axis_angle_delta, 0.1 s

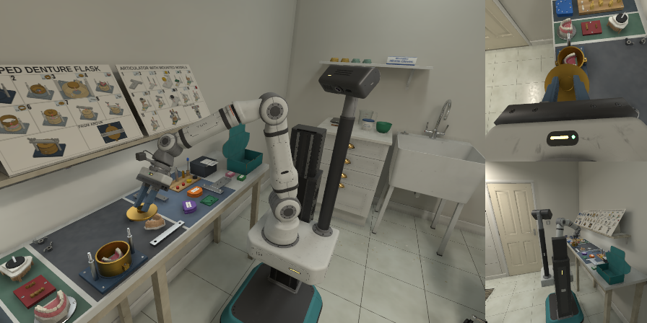R 474 -343 183, 65 1 -76, 0 -100 -1, 29. Base. Camera 873 263 645, -79 -46 -40, -52 85 4

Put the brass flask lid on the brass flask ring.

position: 4.6 2.5 -0.6; rotation: 0.17 -0.26 0.95 1.5; gripper: 0.0
base: 0.0 0.0 0.0
